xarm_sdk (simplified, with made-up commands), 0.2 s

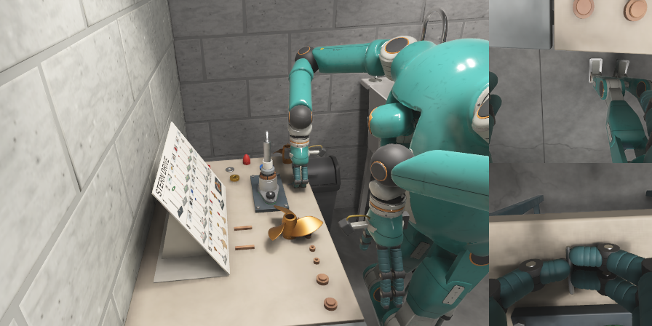R 341 -195 800, 2 1 -100, -2 100 1, 0, tips 0 -9 129, 12 7 130, -12 7 131. L 276 307 907, 0 0 -100, 0 -100 0, 126, tips 0 75 145, 12 -74 147, -12 -74 147. Base. Camera 535 842 1453, -2 -88 -47, -100 5 -5
right.set_servo_cartesian([341.1, -194.8, 799.9, 179.6, 1.1, -179.0])
right.set_gripper_position(0)
right.move_thumb(0.0, -9.2, 129.0)
right.move_index(11.5, 7.2, 129.9)
right.move_middle(-11.5, 7.3, 130.5)
left.set_servo_cartesian([276.2, 307.5, 906.7, 179.8, 0.1, 0.1])
left.set_gripper_position(850)
left.move_thumb(0.0, 75.1, 145.4)
left.move_index(11.5, -74.0, 146.6)
left.move_middle(-11.5, -74.0, 146.6)
base.move(0.0, 0.0, 0.0)

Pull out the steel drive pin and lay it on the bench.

right.set_servo_cartesian([341.1, -194.8, 795.9, 179.6, 1.1, -178.9])
right.move_thumb(0.0, -6.6, 127.5)
right.move_index(11.5, 4.4, 128.3)
right.move_middle(-11.5, 6.1, 130.1)
left.set_servo_cartesian([276.2, 307.4, 906.7, 179.8, 0.1, 0.1])
base.move(-0.1, 0.2, 0.0)
